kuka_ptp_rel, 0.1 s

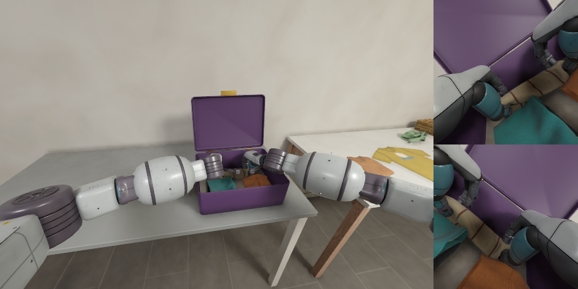R joints 94 55 -78 97 31 -42 54, 876 -270 837, 30 3 -95, 94 16 30, 17, tips 21 39 153, 30 77 155, 6 76 155. L joints 101 20 -88 91 20 -67 78, 869 -98 841, 30 -3 -95, -95 10 -30, 15, tips 21 -40 153, 30 -76 155, 6 -75 155. Torso joints 405. Base. Head -8 30. Camera 236 -12 1381, 86 -12 -50, -14 -99 0

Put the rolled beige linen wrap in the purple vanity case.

R: PTP_REL {A1 -0.08, A2 0.08, A3 0.04, A4 0.17, A5 -0.10, A6 -0.06, A7 0.09}
R: GRIP(20.8)
R: SET_thumb({thumb_x -0.1, thumb_y 2.0, thumb_z 0.1})
R: SET_index({index_x 0.0, index_y -2.1, index_z 0.1})
R: SET_middle({middle_x 0.0, middle_y -2.1, middle_z 0.2})
L: GRIP(17.4)
L: SET_thumb({thumb_x 0.0, thumb_y -2.3, thumb_z -1.0})
L: SET_index({index_x 0.1, index_y 2.9, index_z -0.9})
L: SET_middle({middle_x 0.0, middle_y 2.0, middle_z 0.2})
